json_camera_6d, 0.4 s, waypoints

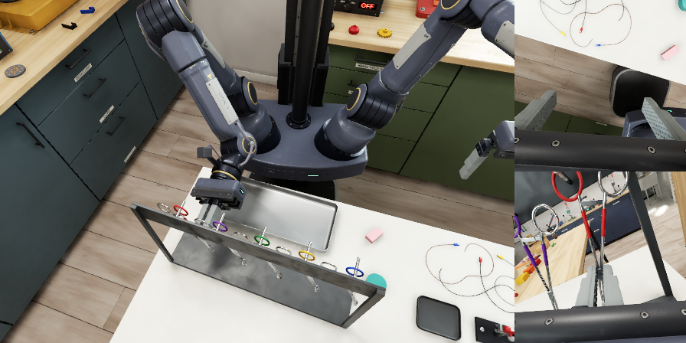R -116 127 652, -32 82 -47, -86 -5 51, 7. L 465 6 608, 3 58 82, -99 -8 9, 110. Camera 730, -3 -58 -82
{"right": {"position": [-0.116, 0.127, 0.652], "rotation": [-0.396, -0.566, -0.724, -0.861, -0.046, 0.507], "gripper": 0.007}, "left": {"position": [0.465, 0.006, 0.608], "rotation": [-0.118, 0.813, -0.570, -0.993, -0.081, 0.091], "gripper": 0.110}}

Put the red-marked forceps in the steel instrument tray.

{"right": {"position": [-0.105, 0.093, 0.664], "rotation": [-0.441, -0.541, -0.716, -0.825, -0.069, 0.560], "gripper": 0.000}, "left": {"position": [0.465, 0.005, 0.608], "rotation": [-0.118, 0.812, -0.571, -0.993, -0.081, 0.091], "gripper": 0.110}}
